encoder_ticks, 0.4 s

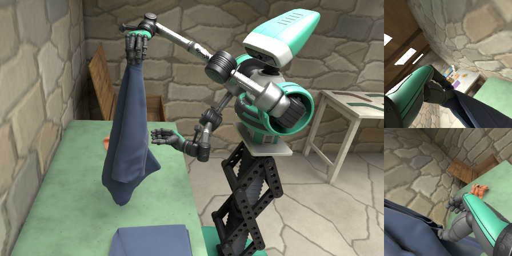R joints 32 -3 -73 84 -60 -112 172, 470 26 1127, 100 -2 -5, -2 -100 0, 57, tips 15 11 124, 21 83 126, 4 83 126, -13 84 122, -28 85 109. L joints 118 -24 -119 15 57 -114 72, 570 88 1467, 9 59 -81, -35 -74 -58, 0, tips 16 -37 126, 21 -51 126, 7 -49 126, -12 -47 122, -28 -49 109. Torso joints 428. Base. Camera 566 1079 1750, -21 -86 -47, -98 18 11
2414,2012,1219,3005,1362,769,4009,57,15,11,124,21,83,126,4,83,126,-13,84,122,-28,85,109,3393,1778,698,2224,2702,747,2872,0,16,-37,126,21,-51,126,7,-49,126,-12,-47,122,-28,-49,109,428,0,0,2048

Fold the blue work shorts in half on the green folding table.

2414,2012,1219,3005,1362,768,4009,58,15,10,124,21,83,126,4,82,126,-13,84,122,-28,85,109,3396,1782,699,2232,2703,744,2876,0,21,-80,102,19,-27,114,5,-37,119,-12,-47,122,-28,-49,109,428,0,0,2048
